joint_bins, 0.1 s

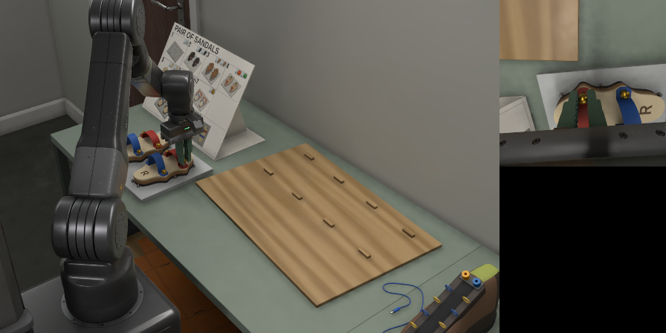R joints -47 55 75 0 50 136, 498 374 71, 0 0 -100, -100 -2 0, 12. Torso joints 496. Base. Camera -298 -968 1071, 50 66 -55, 79 -61 -1

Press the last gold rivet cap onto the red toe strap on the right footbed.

128 129 128 128 127 128 1 128 128 128 128
